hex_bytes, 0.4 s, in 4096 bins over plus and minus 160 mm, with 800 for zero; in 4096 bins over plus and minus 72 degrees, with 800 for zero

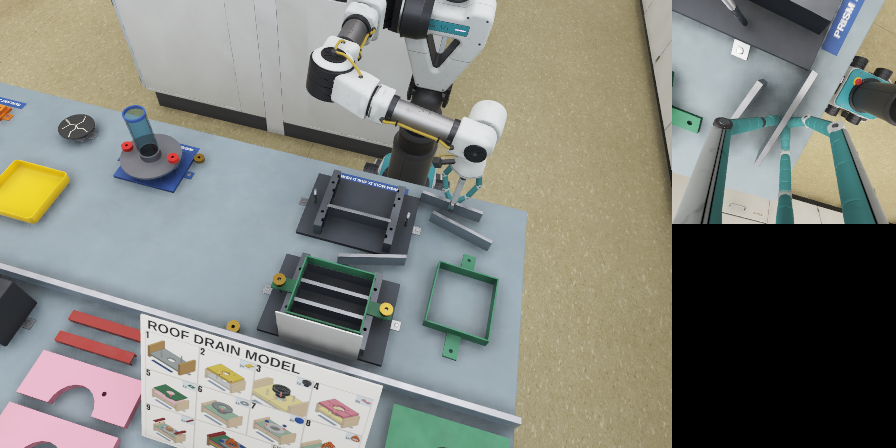R 358 982 747, 0 100 0, 40 0 92, 4, tips 0 -12 198, 4 5 198, -4 5 197. Base. Camera 1861, 4 83 56, 100 -5 0

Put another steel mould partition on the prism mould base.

91177A5237FC7FF7F2DA1800800800800800800800800800800800800
